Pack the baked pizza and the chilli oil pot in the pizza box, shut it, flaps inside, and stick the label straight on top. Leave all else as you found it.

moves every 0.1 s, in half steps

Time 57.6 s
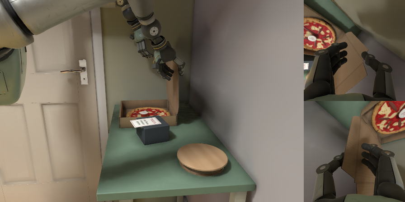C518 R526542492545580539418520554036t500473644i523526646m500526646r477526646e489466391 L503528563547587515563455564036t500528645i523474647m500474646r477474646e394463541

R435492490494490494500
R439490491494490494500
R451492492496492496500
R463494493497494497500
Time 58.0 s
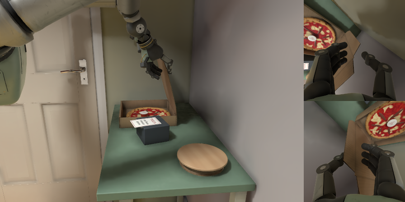C518 R514541490546580539416525547036t500472645i523526646m500526646r477526646e487463391 L503528563547587515563455564036t500528645i523474647m500474646r477474646e394463541

R480496494
R492496497499498499500
R497498497
hold
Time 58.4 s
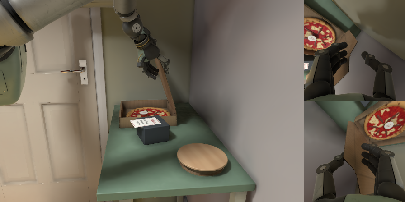C518 R512540490546580539415527545036t500472645i523526646m500526646r477526646e487462391 L503528563547587515563455564036t500528645i523474647m500474646r477474646e394463541

hold
L502506496
L507518496
Rt500502500 L510532496
L513540496501500499500
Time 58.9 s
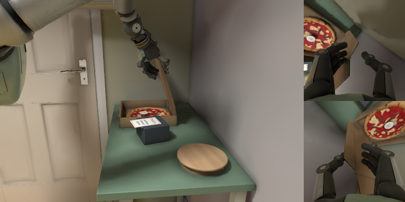C518 R512541490546580539415527545036t500472645i523526646m500526646r477526646e487462391 L504532563547587515563455564036t500528645i523474647m500474646r477474646e396465541

L514542498
L511540497
L509530497
L506522497
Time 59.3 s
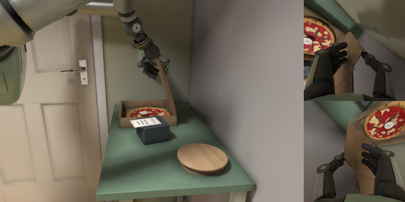C518 R512541490546580539415527545035t500473645i523526646m500526646r477526646e487462391 L507540563547587515562455563036t500528645i523474647m500474646r477474646e398469542

Rt500501500 Le510502496
L500502497
L499496496
hold
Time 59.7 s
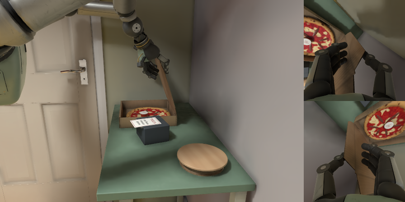C518 R512540490546580539415527545036t500472645i523526646m500526646r477526646e487462391 L507543563548587515562454563036t500528645i523474647m500474646r477474646e399469541

Ri500499500m500499500r500499500 Lt500498500i500503500m500501500r500501500
Ri500495500m500495500r500495500 Lt500495500i500506500m500504500r500505500
hold
Lt500495500i500506499m500504500
Rt500501500i500495500m500495500r500495500 Lt500495500i500506499m500504500r500499500
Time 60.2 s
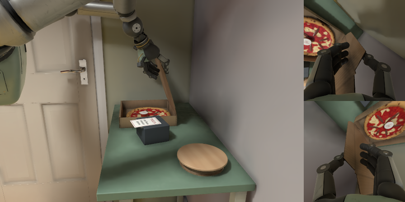C518 R512541490546580539415527545031t500472645i523522646m500522646r477522646e487462391 L507543563548587515562454563028t500523645i523479647m500478646r477477647e399469542

Lt500495500i500506500m500504500r500499500
Ri500496500m500496500r500496500 Lt500495500m500504500
Ri500495500m500495500r500495500 Lt500495500i500504500m500504500
Lt500495500i500505500m500504500
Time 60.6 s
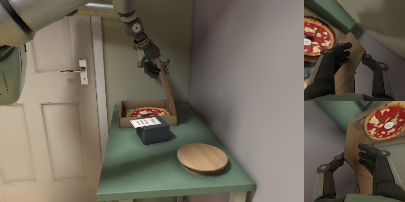C518 R512541490546580539415527545028t500472645i523518646m500518646r477518646e487462391 L507543563548587515562454563020t500519645i523485647m500481646r477476647e399469542

Ri500495500m500495500r500495500 Lt500495500i500505500m500504500
Ri500495500m500495500r500495500 Lt500501500i500505500m500504500
Ri500495500m500495500r500495500 Li500505500m500504500
Ri500495500m500495500r500495500 Li500505500m500504501
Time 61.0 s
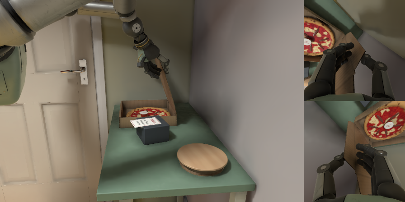C518 R512541490546580539415527545021t500473645i523512647m500512647r477512647e487462391 L507543563548587515562454563013t500517645i523491647m500486646r477476647e399469542

Ri500495500m500495500r500495500 Li500505500m500504500
Ri500495500m500495500r500495500 Li500504500m500505500
Ri500495500m500495500r500495500 Lm500506500
Rt500504499i500500499m500500499r500499499 Lm500505500
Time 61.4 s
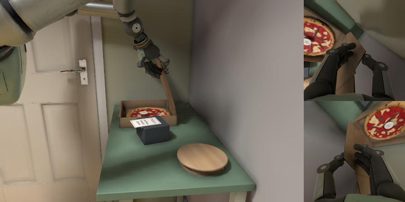C518 R512541490546580539415527545016t500472645i523507647m500507647r477507647e487462391 L507543563548587515562454563009t500518645i523495647m500491647r477476647e399469541

Rt500508498i500499499m500499499r500498499 Lt500499500m500502500
Rt500512496i500498498m500498498r500497497 Lt500494498i500503499m500501499r500503499
Rt500512497r500496498 Lt500490497i500505498m500503498r500505499
Rt500510497i500497499m500497499r500494498 Lt500494498i500503499m500501499r500503499
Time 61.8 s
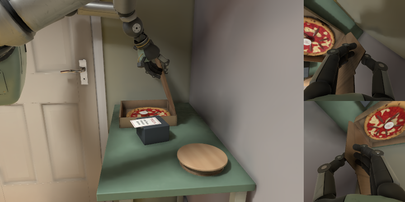C518 R512541490546580539415527545010t500477644i523505645m500505645r477508646e487462391 L507543563548587515562454563005t500516645i523498646m500493646r477476646e399469542

Rt500509497i500498499m500498499r500493497 Lt500495498i500502499m500503498r500504499
Lt500495498i500501499m500504498r500505499
Rt500509497i500497499m500497499r500491496 Lt500493497i500502499
Lt500492497i500502499m500505498r500506499
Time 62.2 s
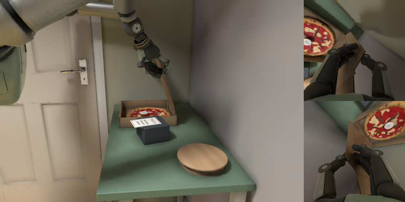C518 R512541490546580539415527545006t500478644i523503644m500503644r477507646e487462391 L507543563548587515563454563004t500515644i523500645m500493646r477477646e399469542

Lt500491496i500502499r500506498
Rr500491497 Li500502499m500506497r500507498
Lt500490496i500502499m500507497r500508498
hold
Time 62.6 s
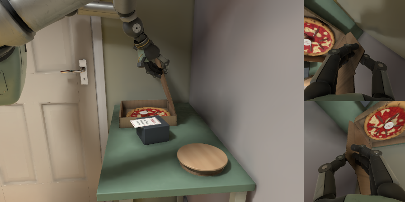C518 R512541490546580539415527545004t500479644i523501644m500501644r477507646e487462391 L507543563547587515563454563003t500514644i523502644m500493646r477478646e399469541

Rr500491496
Rt500509497 Li500501500
hold
Rr500491496
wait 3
L497496497
Rt500509498r500490496 L497494497
hold
hold
Ri500499500m500499500
Rt500509497
Rr500489495 L497494497
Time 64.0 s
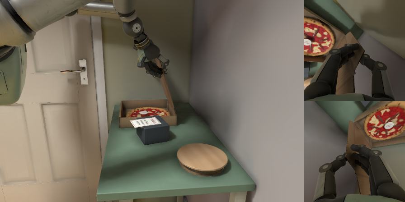C518 R512541490546580539415527545003t500479644i523500644m500500644r477507647e487462391 L507543563547587515563455563002t500513644i523503644m500493646r477478646e399469541

R499498501i500499500m500499500 L497494500 B499500499
R501498507 L497496506 B497500498
R501498513t500510497 L497496511 B494500496
R502498517501498501500 L495496515500496500500 B492500494
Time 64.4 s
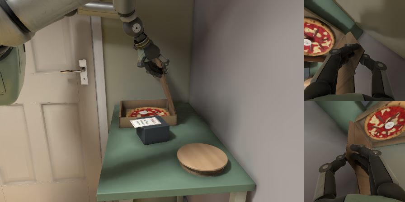C518 R512541490546580539415527545002t500479644i523499644m500499644r477506646e485462391 L507543564547587515563455563002t500513644i523503644m500493646r477478646e399469541

R504498521501496501500e494504520 L495496521500494500500 B491499492
R506498524501496499500e492506524 L498496524 B489499490
R509498530 L498494527499496499500 B487499489
R509498533500498500500i500499500m500499500r500489496 L496494531499494499500 B486499488
